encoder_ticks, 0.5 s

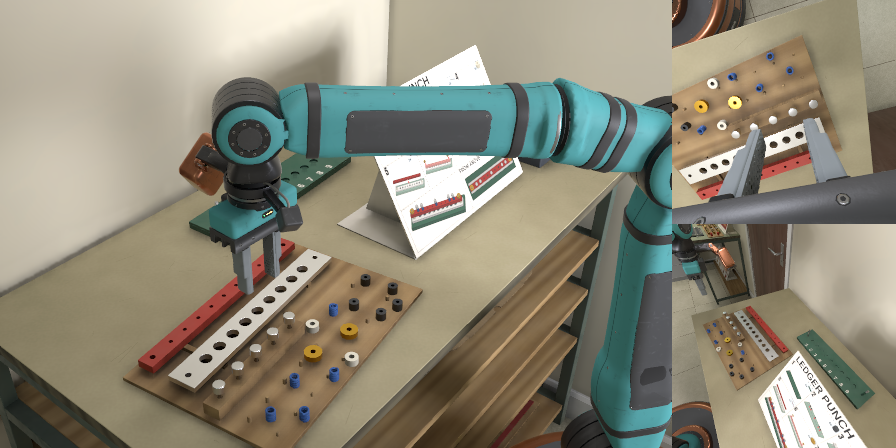R joints -46 -1 88 0 93 49, 460 420 247, 0 0 -100, 4 100 0, 38. Base. Camera -144 1001 878, 53 -65 -55, -78 -63 0
1520,2034,3047,2049,3110,2602,38,0,0,2048

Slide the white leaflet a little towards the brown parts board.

1696,1980,3059,2049,3150,2646,34,0,0,2048
